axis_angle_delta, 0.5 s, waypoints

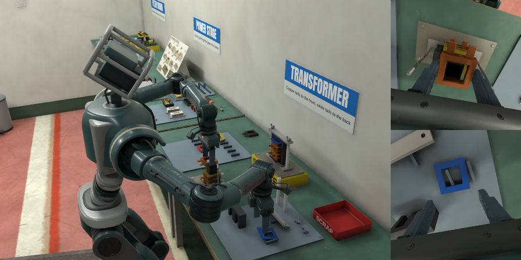R 421 -364 876, 0 0 -100, -16 -99 0, 76. L 372 -3 950, 0 0 -100, -3 100 0, 57. Base. Camera -149 -1358 1776, 29 85 -43, 94 -34 -4

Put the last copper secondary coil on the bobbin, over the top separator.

right position: 0.0 0.1 0.1; rotation: -0.98 -0.04 0.19 0.2
left position: 1.2 0.0 -0.2; rotation: -0.13 -0.13 -0.98 1.9; gripper: 4.6
base: 0.0 0.0 0.0
